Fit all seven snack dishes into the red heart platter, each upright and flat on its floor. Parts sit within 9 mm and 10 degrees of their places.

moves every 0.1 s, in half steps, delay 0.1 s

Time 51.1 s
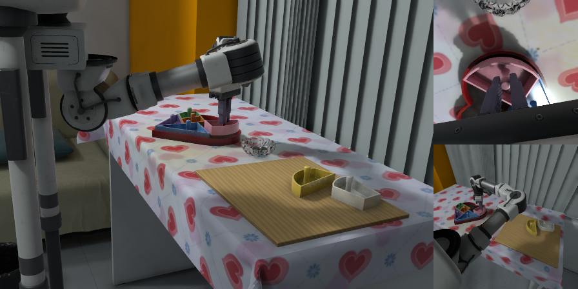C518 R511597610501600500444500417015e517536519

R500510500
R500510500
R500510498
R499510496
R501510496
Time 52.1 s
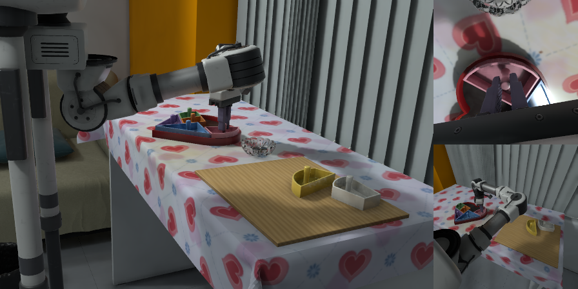C518 R511602609501600500444501417015e517538518

hold
hold
hold
R500500500
hold
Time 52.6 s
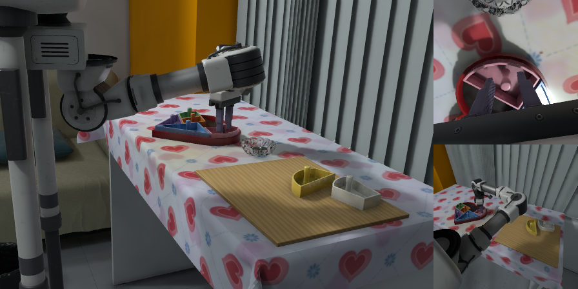C518 R511602609501600500444501417038e517539518

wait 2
R500488500
R500478500
R500462500
R503456495
R511452484
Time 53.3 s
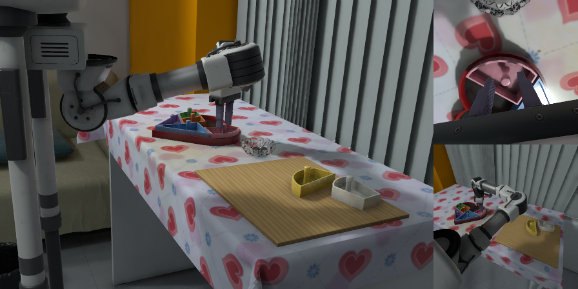C518 R511598609501600500444501417038e517537518

R521456470
R538470444
R553486423
R565496404
R572498395
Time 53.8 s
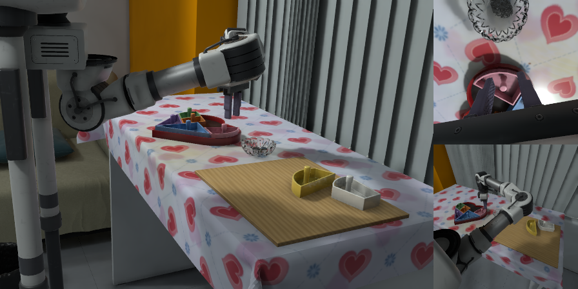C518 R520589597501600501444501417038e515534503

R575500390
R577502388
R575502388
R575500390
R575500390
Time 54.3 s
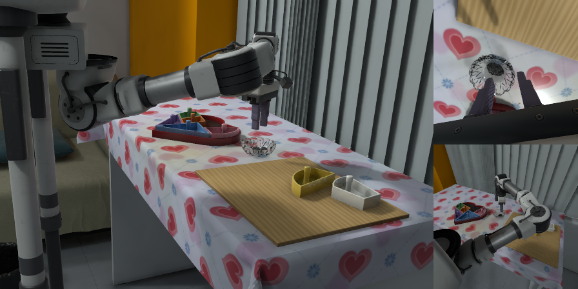C518 R537589572501600501444501417038e512536484

R575500390
R577500388
R577500390
R575500390
R575500390498500500500
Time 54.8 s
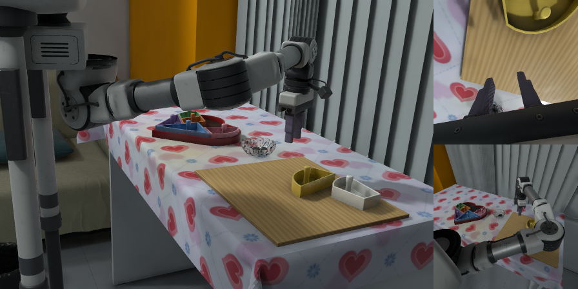C518 R557589544500600501444501417038e506540468

R575502388
R573504391
R568510398
R561514411
R547516434
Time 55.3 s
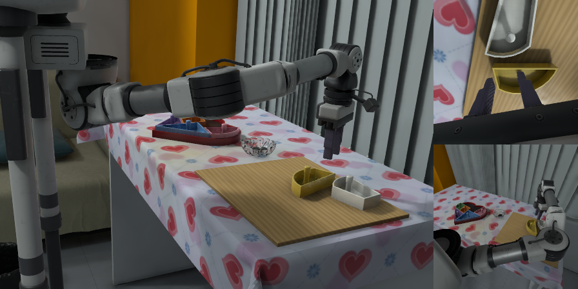C518 R577590514500600500444500417038e503543463

R533516457
R516514479
R507510493
hold
hold
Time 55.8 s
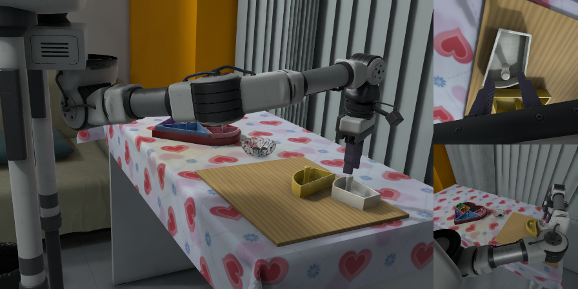C518 R583593506500600500444500417038e504545463

hold
R498506500
R498514500
R498524500
R500528500
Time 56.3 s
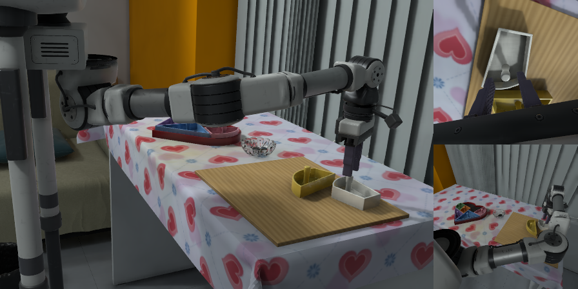C518 R583596506500600500444500417038e504546462

R500530500
R500526500500500500470
R500518500
R500510500
hold
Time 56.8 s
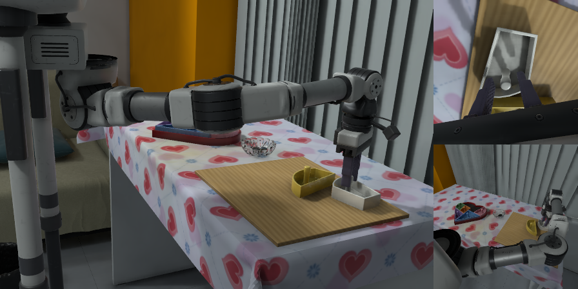C518 R583601506500600500444500417038e504549462

hold
hold
hold
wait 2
R500488500
R500474500
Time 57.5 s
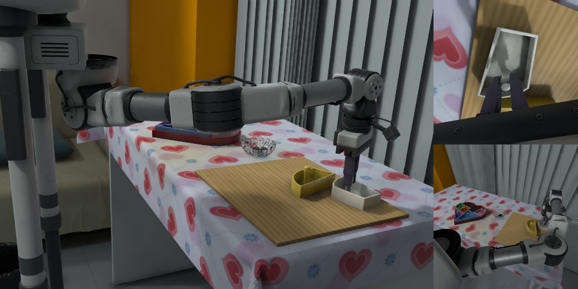C518 R583602506500600500444500417015e504549462

R500456502
R497444505500502500500
R491438516500508500500
R480440534500514500500
R465454564500526500500
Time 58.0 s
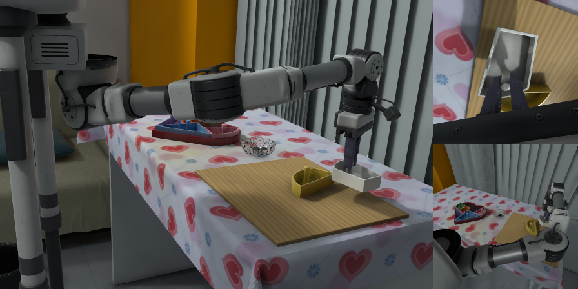C518 R581588509500600500440500420015e503542464

R450468589500536500500
R439482609500544500500
R431492619500550500500
R428498625500552502500
R428500625500554500500
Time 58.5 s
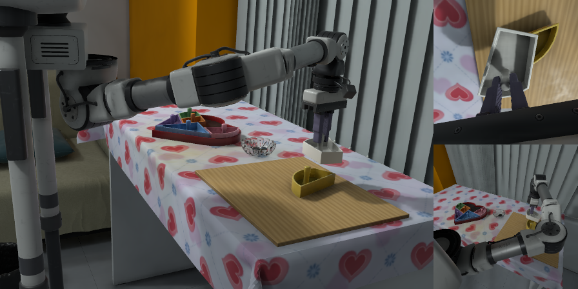C518 R567584533500600499417500445015e504537467

R430500625500554500500
R430500625500554500500
R428498625502552500500
R428498625502552500500e528496572
R428498625502554500500e527498580
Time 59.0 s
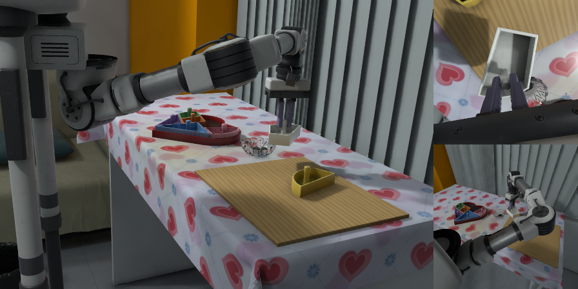C518 R547584568500600500400500493015e510531484

R430500625500554502500e523492589
R430498625500554500500e518492596
R430498625500552500500e521512602
R428500625500552500500
R430502623500554500500
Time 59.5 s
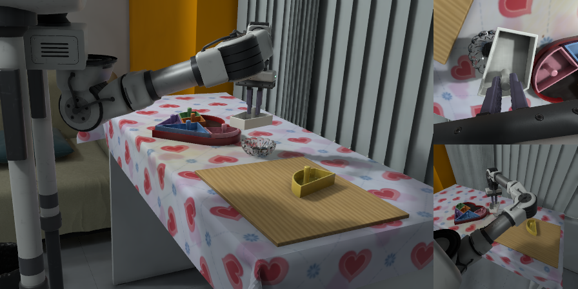C518 R528584599500600500408500538015e515532510

R430504623500552500500
R432510616500550500500
R444520600502542500500
R456526578502534500500
R472528548500522500500
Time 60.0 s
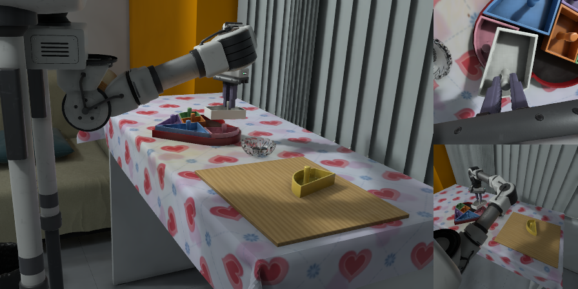C518 R513587625500600500428500569015e513530532

R486526525500512500500
R496520509
R500514502
R500506500
hold
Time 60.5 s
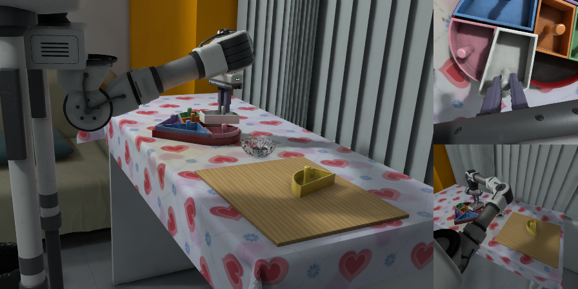C518 R511593630500600500433500575015e512533539

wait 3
R500500498
R500504498
R498508498500502500500
R498510500
R500510500
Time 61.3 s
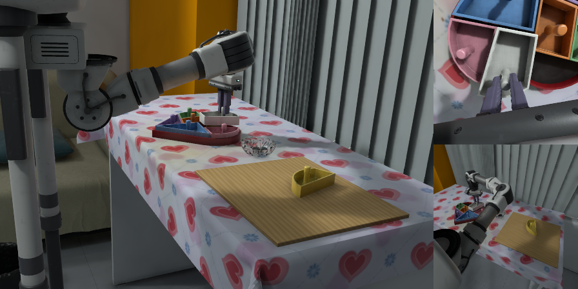C518 R510594629500600500434500575015e512533538

R500510500
R500510500
R500510500
R500510500
R500510498
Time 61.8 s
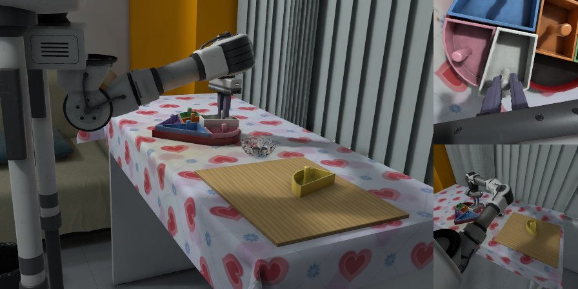C518 R510597630500600500434500575015e513534539

R500510498
R502510500
R502512500
R502512500
R502510498
